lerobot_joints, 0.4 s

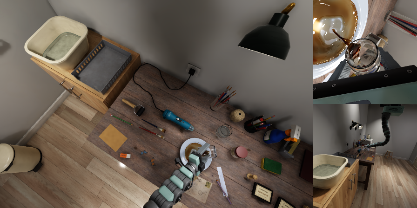R joints 21 -10 8 25 -12 -2 77, 470 -186 829, 85 -32 -42, 52 50 69, 66. Torso joints 506. Base. Camera 268 28 1728, 31 18 -93, 51 -86 0
{"j1.pos": 20.6, "j2.pos": -10.0, "j3.pos": 8.0, "j4.pos": 25.3, "j5.pos": -12.0, "j6.pos": -2.1, "j7.pos": 76.8, "grip.pos": 60, "t1.pos": 506.0, "forward.pos": 0.0, "left.pos": 0.0, "turn_left.pos": 0.0}

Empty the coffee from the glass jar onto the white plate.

{"j1.pos": 21.8, "j2.pos": -10.1, "j3.pos": 6.1, "j4.pos": 24.7, "j5.pos": -20.2, "j6.pos": -0.1, "j7.pos": 68.6, "grip.pos": 51, "t1.pos": 506.1, "forward.pos": 0.0, "left.pos": 0.0, "turn_left.pos": 0.0}
